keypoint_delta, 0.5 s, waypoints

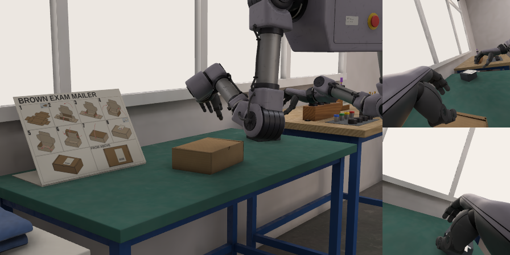R 363 259 2066, -63 75 20, -46 -57 68, 42, tips 15 18 124, 23 75 126, 5 75 125, -13 76 122, -34 76 109. L 100 234 1785, 37 82 44, 9 44 -89, 42, tips 15 -19 124, 23 -75 125, 5 -76 125, -13 -75 122, -34 -76 109. Base. Camera 1221, 0 16 99, 100 0 0

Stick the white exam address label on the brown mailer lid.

R503558565497496540517481551t500500500m500501500r500500500l500500500 L500500500t500500500i500500500m500500500r500500500l500500500
